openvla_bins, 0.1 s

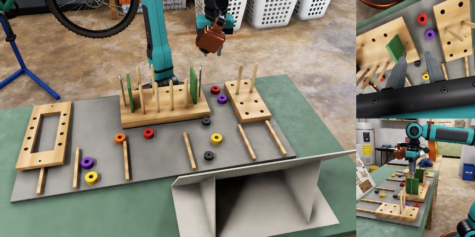R 114 -223 984, 0 72 69, 100 -3 3, 34. Camera 749, -1 -72 -70

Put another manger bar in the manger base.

143 132 131 128 128 128 79
